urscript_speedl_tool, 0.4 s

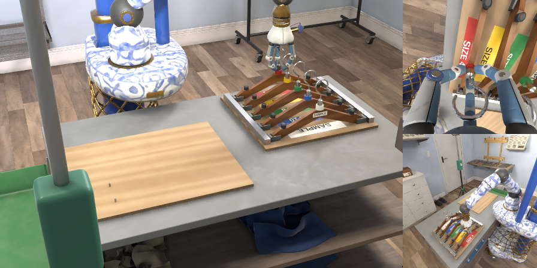R 256 801 1825, 0 100 0, 8 0 -100, 20, tips 0 -18 147, 15 9 147, -16 10 147. Base. Camera 921, -1 51 86, 100 2 0

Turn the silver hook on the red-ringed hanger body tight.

speedl(in_tool([-0.001, 0.001, -0.002, 0.01, -0.01, -1.97]), a=5)
rq_move(218)
set_thumb([0.000, 0.000, 0.000])
set_index([0.000, 0.000, 0.000])
set_middle([0.000, 0.000, 0.000])
set_base([0.000, 0.000, 0.000])
